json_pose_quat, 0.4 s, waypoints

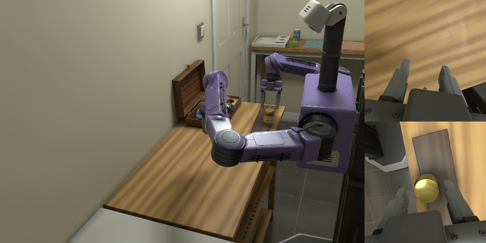R 284 -331 908, 2 33 -95, 100 -5 0, 60. L 464 72 972, 13 -10 -99, -61 -80 0, 49. Base. Camera 103 1284 1642, 33 -83 -45, -94 -34 -7
{"right": {"position": [0.284, -0.331, 0.908], "rotation": [0.114, -0.715, -0.679, -0.120], "gripper": 0.060}, "left": {"position": [0.464, 0.072, 0.972], "rotation": [0.026, 0.944, -0.319, 0.080], "gripper": 0.049}, "base": [0.000, 0.000, 0.000]}

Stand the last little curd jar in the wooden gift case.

{"right": {"position": [0.283, -0.330, 0.877], "rotation": [0.115, -0.713, -0.682, -0.119]}}
